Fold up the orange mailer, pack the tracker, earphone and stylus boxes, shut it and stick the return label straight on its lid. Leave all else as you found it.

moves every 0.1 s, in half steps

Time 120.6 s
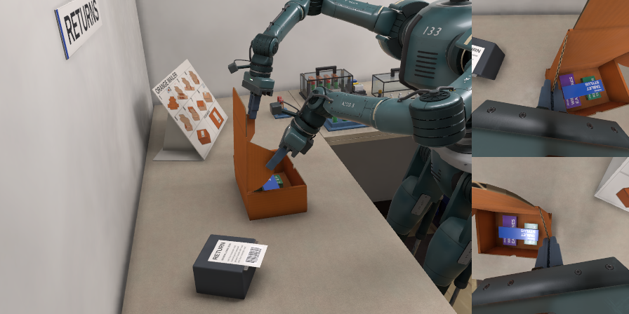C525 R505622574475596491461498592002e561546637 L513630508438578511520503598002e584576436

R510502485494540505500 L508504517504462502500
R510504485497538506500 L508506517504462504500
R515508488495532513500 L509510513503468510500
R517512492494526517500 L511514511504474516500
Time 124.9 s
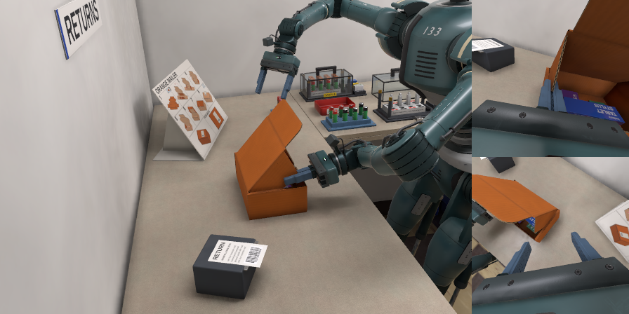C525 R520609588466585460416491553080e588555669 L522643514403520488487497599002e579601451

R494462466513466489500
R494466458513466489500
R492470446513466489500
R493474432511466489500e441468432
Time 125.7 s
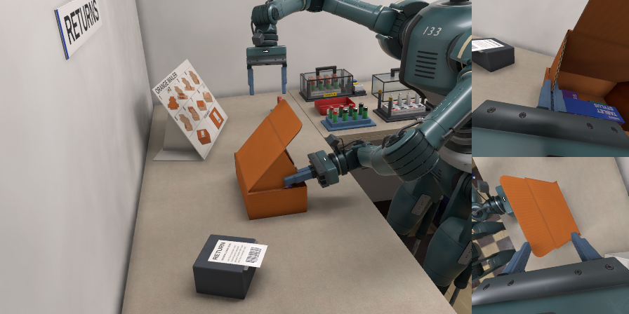C525 R518600558499594467400501506080e563544640 L522643514403520488487497599002e579601451

R497506394509476493500e452500390
R501514393507480493500e463506393
R507522395506482495500e471510394
R510526402504486496500e480514404
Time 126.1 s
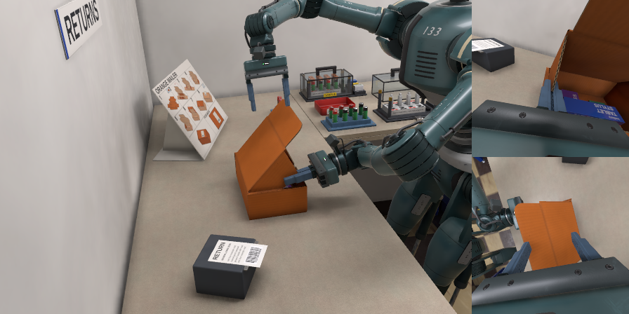C525 R518603535509596473401506491080e555545616 L522643514403520488487497599002e579601451

R506518441502494498500e490512443
R502506480
hold
hold
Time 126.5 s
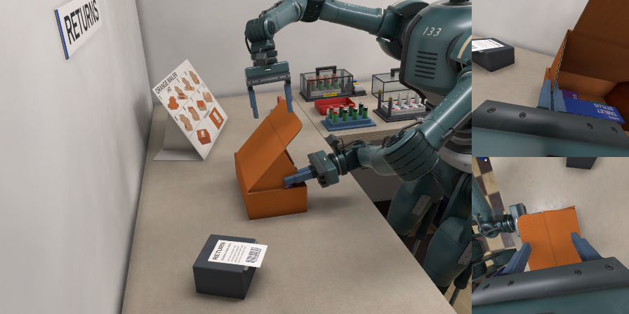C525 R519605531510596473401507490080e553547609 L522643514403520488487497599002e579601451

hold
hold
hold
R498500500
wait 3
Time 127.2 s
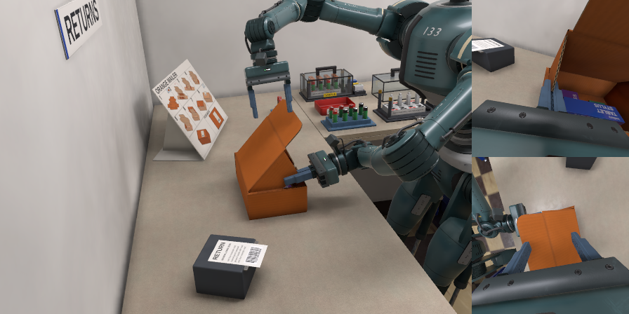C525 R519605530510596473401507490080e553547609 L522643514403520488487497599002e579601451

R506526503500496500500
R513552505500492500500
R517554506
R519542504
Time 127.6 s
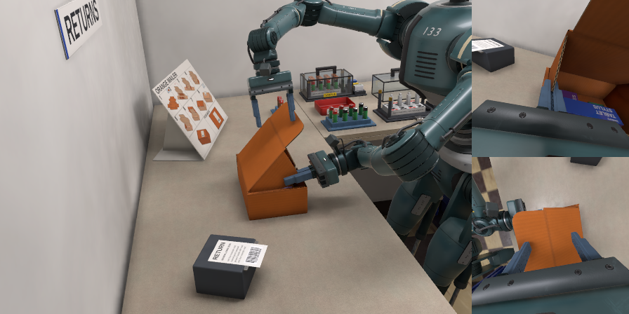C525 R521612531511596473401507486080e552550611 L522643513403520488487497599002e579601451

R516542502
R508546503e498508504
R500544502e498508498
R496540500502500502491e498512496
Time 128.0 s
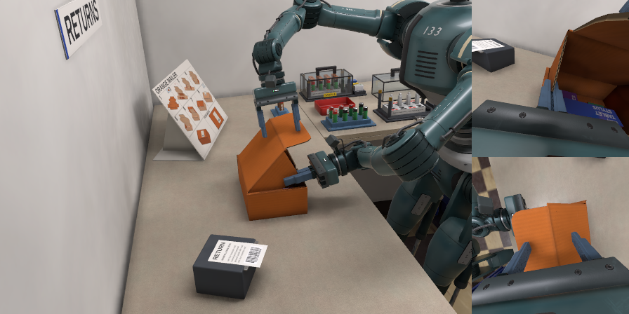C525 R524620532512596473401508486081e552552612 L522643513403520488487497599002e579601452

R494534501e496518496
R492530499501500506482e498512500
R488526499498500516500
R484520498497500526488
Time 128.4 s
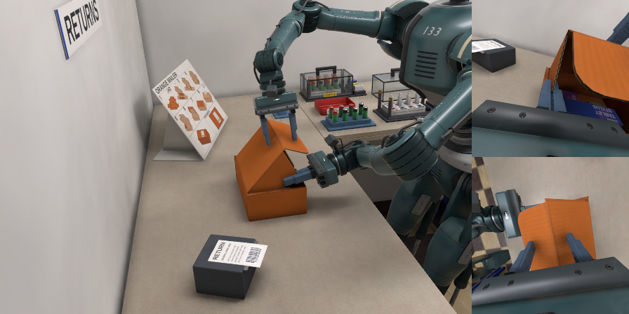C525 R524626532508596473401504486063e551555612 L521643513403520487486498599002e579601452

R484512498496502535500
R484508498494502539486
R484506498494500537500e509468507
R484504498496500535490
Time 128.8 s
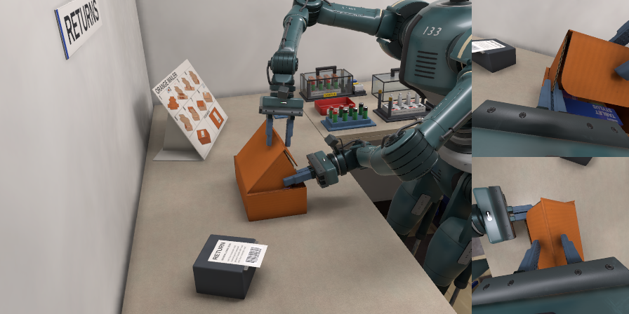C525 R521628531484594470403479487042e553549615 L521643513403520486486498599002e579601452

R484504498496500537488
R486502497494500537490
R488500499495500529490
R490500499498500518500
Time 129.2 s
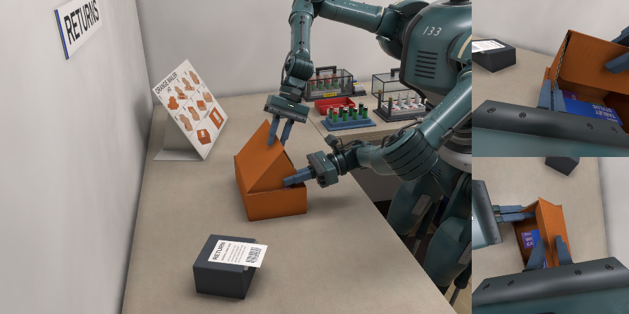C525 R519628531462586467411456488021e554545614 L521643513403520486486498599002e579601452

R492500499e501494494
R494500499500500504500e501494494
hold
hold
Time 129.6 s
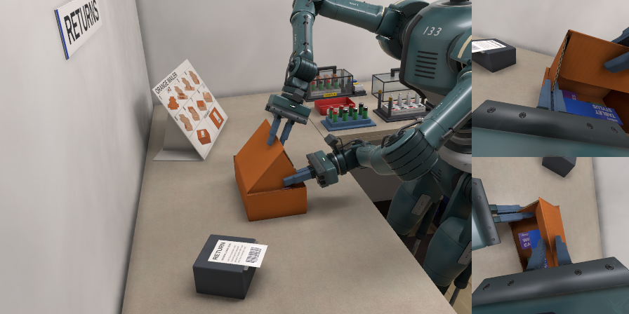C525 R518628531459585467413453488021e555544613 L521643513403521486485498599002e579601452

L504502504504502500513
hold
hold
hold
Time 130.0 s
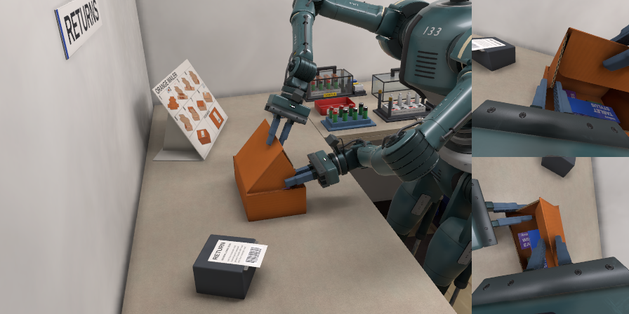C525 R518628531458585467413453488021e555544613 L522643513403521487486496599015e579601452

L498500500500502500500
hold
L506500497
L535498484500500498500
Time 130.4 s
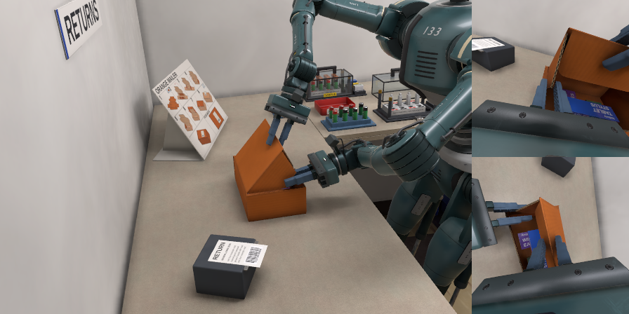C525 R518628531458585467413453488021e555543613 L522643513403521488487496599015e580601451

R500506500500500502500 L563494465499500494500
R510518503499500512500 L550484437497502488500e535466434
R517532508499502524500 L519476410490502485500e542436417
R522544514497502532500 L498472406479504490500e544432423
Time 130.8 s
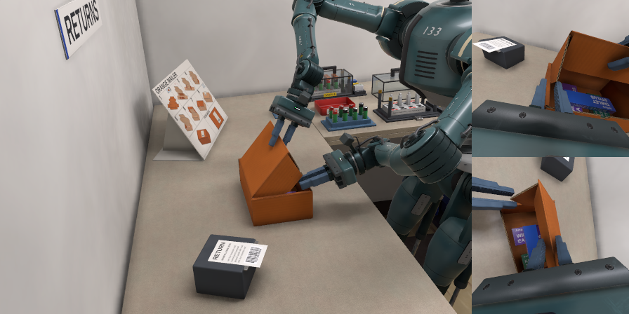C525 R520629530451579464418444488022e554545613 L531641503405529491490500600017e586595439

R522554518500504534500 L489472413468508499500e542442439
R520558520499504532500 L482474423464508506500
R515550512499502528506 L485486431464508506513
R517544510503502512500 L484482439463510510500e541480468
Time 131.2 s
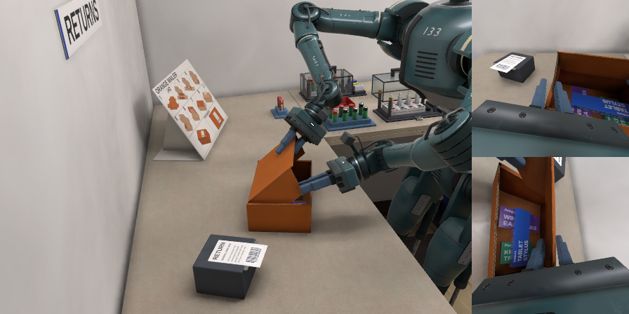C525 R524636531432562461436424492029e551559613 L529637489404527494500523597021e594585428

R517536508507502489512 L484484445463510510500e543488469
R517534510507500471500 L482488442463508510500e547498473
R513518507506500463513 L484490457465514508500e544494475
R515514507508500459500 L486490461465514508500e538488478
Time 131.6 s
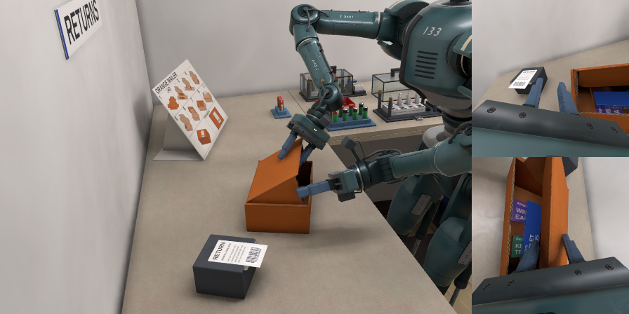C525 R527642532442573464425435490052e551558613 L526634479402519497506548588030e604583422

R517510504508500459515 L488492461465514508500e540492480
R521512504506500459500 L486494461467514508500e538494482
R521514504506500461511e502490502 L486496461466514506500e533488485
R521518506508500459500e498504504 L484494459466516506500e527484487
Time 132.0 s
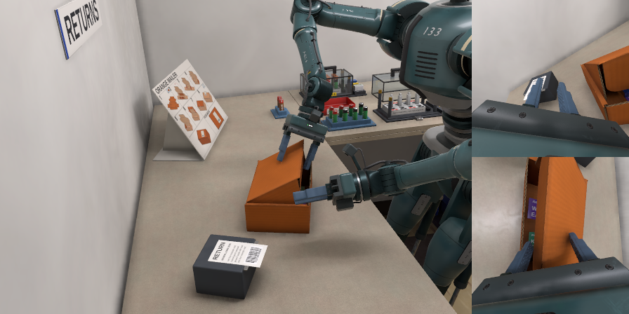C525 R531643532464587467410459488076e552552613 L523632471401514503512569572030e612581418

R517522504508500459500 L484496461466516506500e529490489
R512524503506500461500 L484498459467516508500e529498491
R508524503505500467500 L484500459467514508500
R504524504505500473500 L484500459467514508500
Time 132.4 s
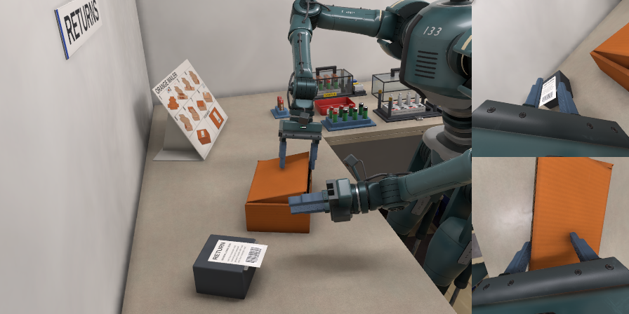C525 R534647533488595470402483487076e551555613 L520631462401510511515585550030e618579416

R502524504504500479500 L484502461466514506500
R502520502 L482502460466514506500
R502508502503500492508 L480502460466514506500
R493474511 L480502460466516506500
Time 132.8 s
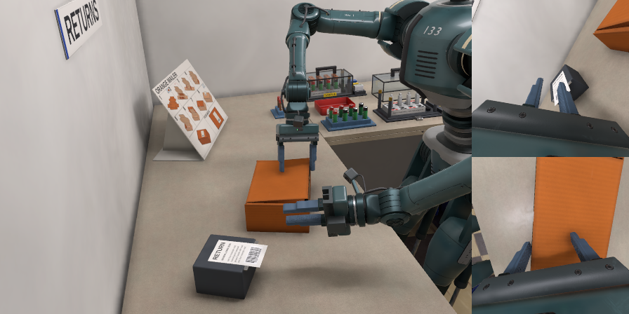C525 R534648533495596471401491487080e551558613 L516631454402509519514596526030e620578415

R480438522503500494500 L482502460467516508500
R460426538503500494500e512470539 L484502459467514508500
R441440554506500495500 L484502463468512505500
R432456563508498495500 L490502477480508504500
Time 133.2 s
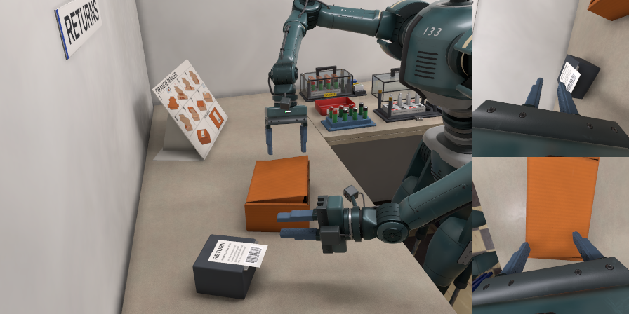C525 R526636541499597474401495487085e553554620 L512632446404510527511599500030e620577415

R430458566508500495500
R432462565508500495500 L500500500
R436464561506500495500e503496510
R460478538
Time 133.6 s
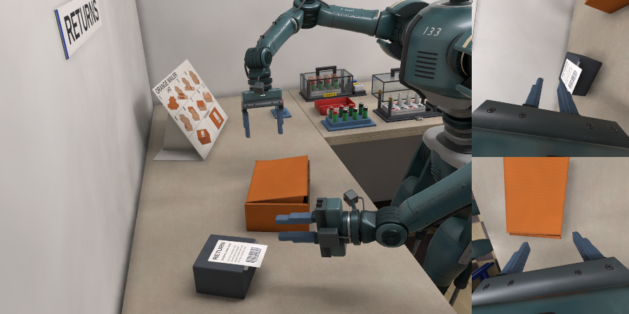C525 R512627555503598479401500486085e554554624 L512632445405510528510599497030e620577415

R485492514
hold
hold
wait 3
R500500498
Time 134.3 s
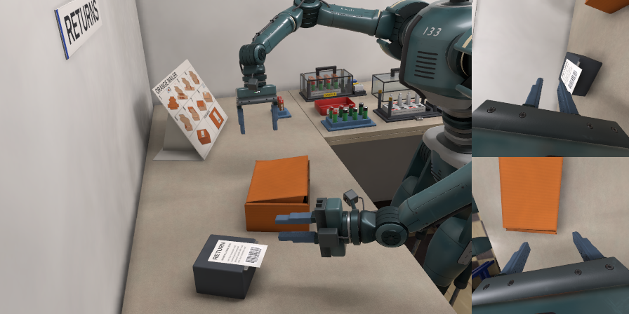C525 R510626556503598479401500486085e554553625 L512632445405510528510599497030e620577415

hold
hold
hold
R514508464500510502500
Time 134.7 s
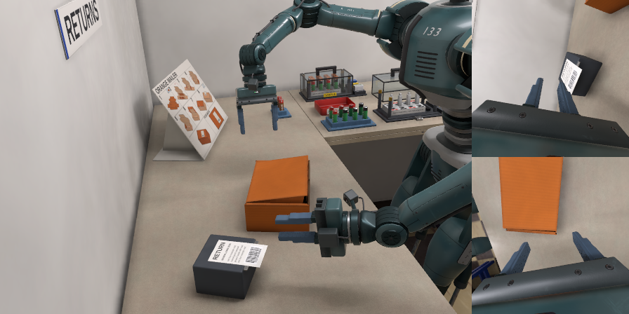C525 R510626556502598479401499487085e554553624 L512632445405510528510599497030e620577415

R531514426500520504500
R539518407500524504500e492484441
R537518412500524504500
R535520414501524506500
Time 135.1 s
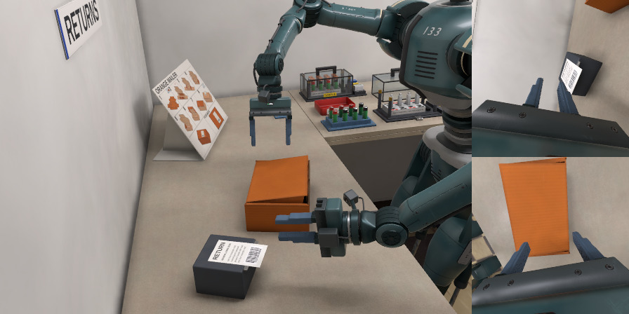C525 R518630537495598480400496505085e552551613 L512632445405510528510599497030e620577415

R534528418499522506500
R527548435498518504500e498508438
R518564456500512502500
R508552479500506500500
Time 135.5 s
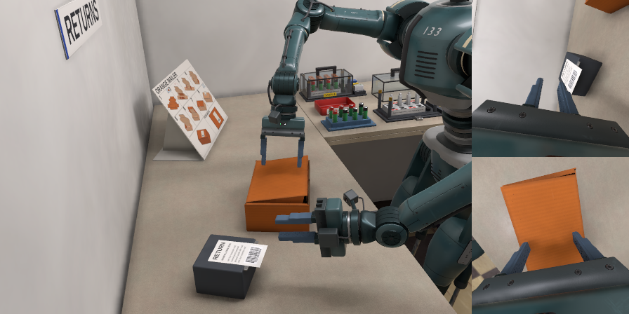C525 R523641524490598481402493516085e551553599 L512632445405510528510599497030e620577415

R503536494
R500522500
R500520500
R498514500
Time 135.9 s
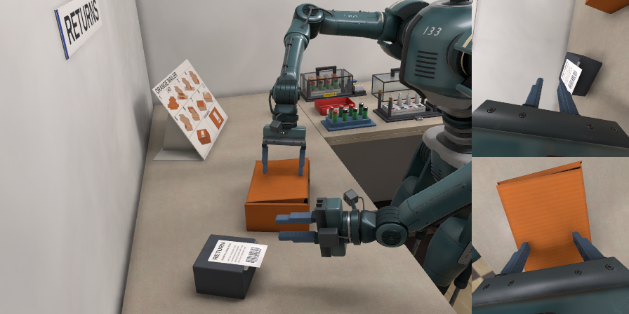C525 R523646524491598481402494516085e551557598 L512632445405510528510599497030e620577415

hold
hold
hold
R498508500
R498516500
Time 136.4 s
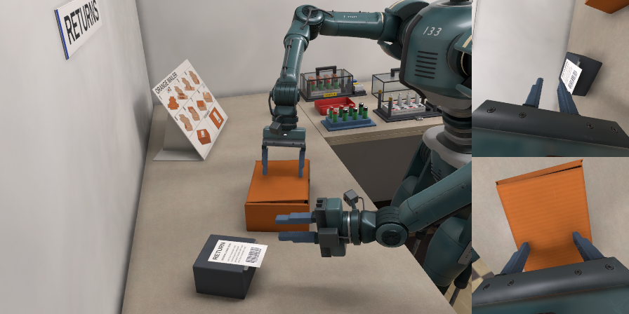C525 R523647524491598480402494516085e551558598 L512632445405510528510599497030e620577415

R498520500
R498518500
R500514500
hold
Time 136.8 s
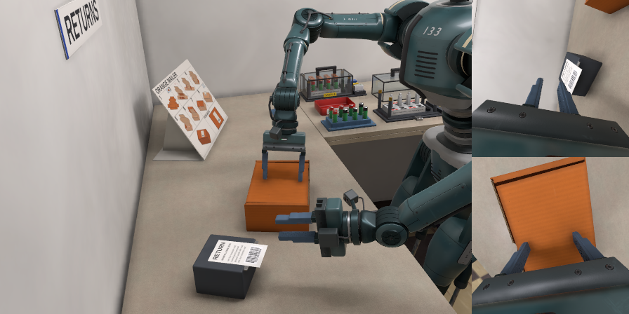C525 R523650524491598480402494516085e550560597 L512632445405510528510599497030e620577415

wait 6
R500508500
R500510500
hold
R500504502
R498472504e502476504
R497434510e506454517
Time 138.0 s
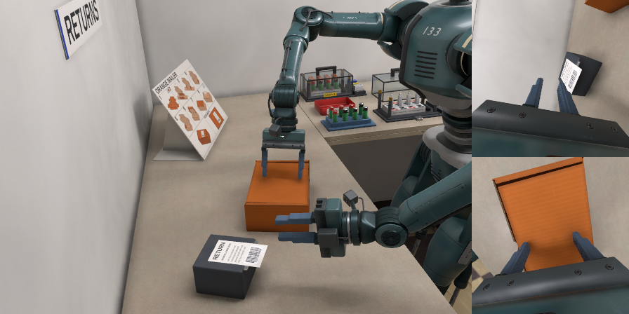C525 R523646524491598481402494516085e551559598 L512632445405510528510599497030e620577415

R497416526500500498500e508448539
R495420547499500494500e508458557
R490430561497498492500e509468567
R488440562497498492500
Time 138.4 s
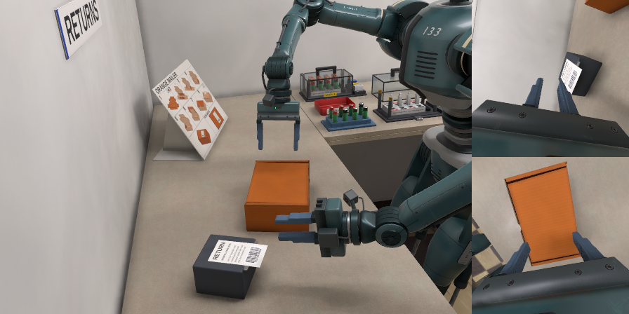C525 R521629535495598479401498516085e552549609 L512632445405510528510599497030e620577415

R494464541499498494500
hold
R500500500
hold
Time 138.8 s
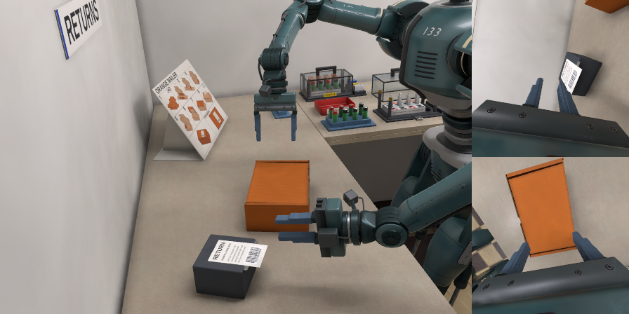C525 R520626538497598479401500515085e553548614 L512632445405510528510599497030e620577415

hold
hold
L495528494500502500496
L491556489
L489572489500502500500
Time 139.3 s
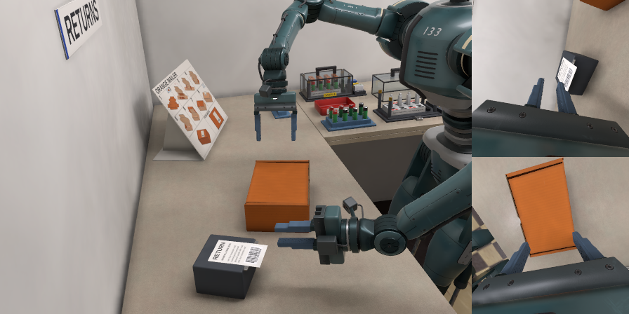C525 R521626538497598479401500515085e553548614 L511638444405510529510599497026e616579416

L485570493500502500500
L470552503
L455534511
L457516513
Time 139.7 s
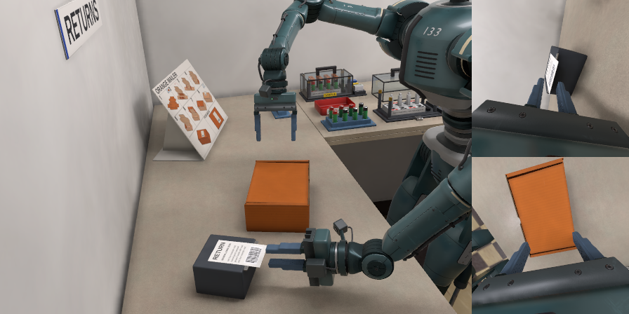C525 R521626538497598479401500515085e553548614 L504649444405510530509600497026e606587422

L471508509
hold
L496500500
hold
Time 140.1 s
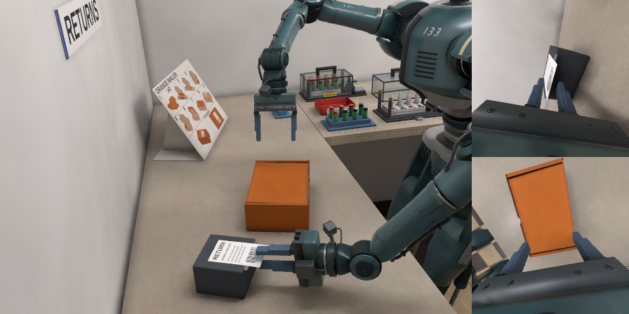C525 R521626538497598479401500515085e553548614 L501650445405510530510599497026e603588424

L500500500500500500474
hold
hold
hold
